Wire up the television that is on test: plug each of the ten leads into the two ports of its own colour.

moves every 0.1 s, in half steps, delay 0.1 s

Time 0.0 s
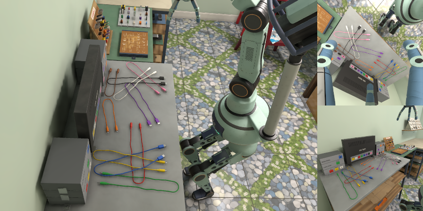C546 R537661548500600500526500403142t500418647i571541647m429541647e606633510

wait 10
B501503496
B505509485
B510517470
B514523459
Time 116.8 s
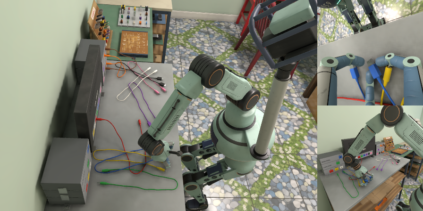C546 R529777438535587536439550438026t500479633i518510632m482510632e555664457

hold
Rm504498500
R498500500t500504500m502500500
Rt500504500i500501500m500501500
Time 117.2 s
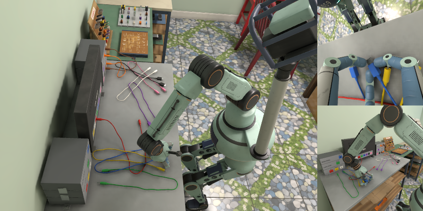C546 R529777438535587536440550438018t500484633i515508633m484508633e555664457

Rt500504500
Rt500504500
Rt500505500
Rt500505500
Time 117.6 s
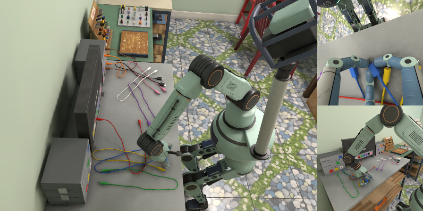C546 R529777438535586536440550438016t500488633i516508633m484509632e555664457

Rt500501498i496498498m503498498
Rt500501497i494497496m505497497
Rt500502497i493496496m506497497
R500500500t500503499
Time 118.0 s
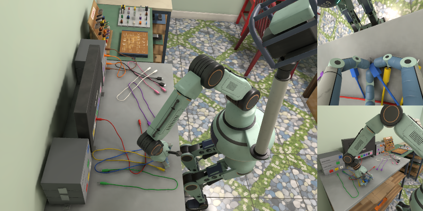C546 R529777438535586536440550438013t500490631i515507632m485508631e555664457

R500492500i493497497m506498498
R500484500t500503499i492497496m507498497
R500472500i492497495m508497496
R500464500498498500500i491497495m509497495
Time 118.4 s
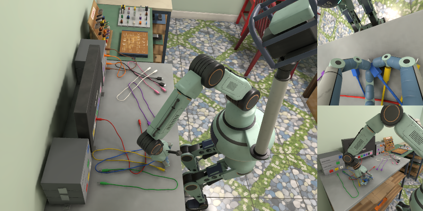C546 R529775438535587536439550438010t500492631i514506632m485507632e556662458

R495466507494486503500t500503498i490497493m510497494
R490474515491472509500i489497493
R485480526491466511500i488497492m511496493
R477484535491466509500t500503498i487497492m512496492
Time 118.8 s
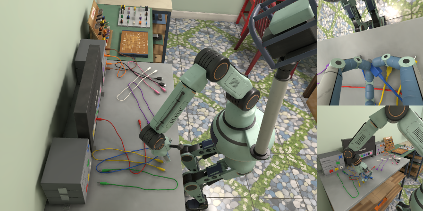C546 R527768440526590536447544428010t500493630i514506632m486507632e561656462

R470488543493466509500i487496491m513496491
R466490546493464509500t500504498i486496491m514496491
R465492550495464507500i485496490
R465492554497464508500
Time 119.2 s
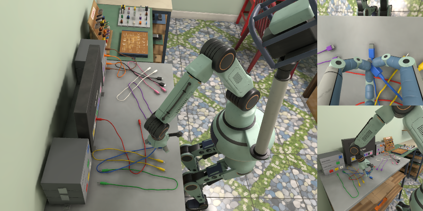C546 R520766450511593535466536413009t500493630i514506632m486507632e565650469

R462494558499464508500
R460496557499462508500
R458496557501462508500m515496490
R458498559501464508500
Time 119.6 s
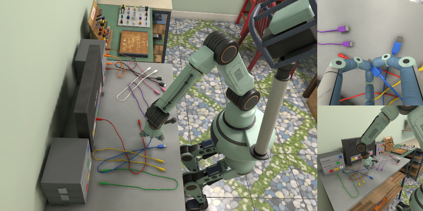C546 R511765463496594534490534406009t500493630i514506632m486507632e568647475

R460498559503464506500
R458500561505464505500
R458500561505464505500
R458500561507462505500t500502499i484497489
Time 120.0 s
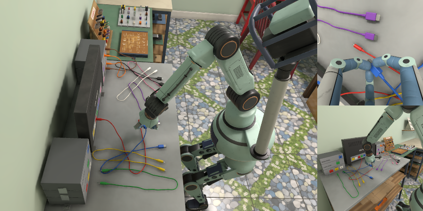C546 R499765478481592533518536408009t500494630i514506632m486507632e568646481

R460502559508464503500
R460504559510464503500
R460504557510464503500
R463504554510464503500t500502500
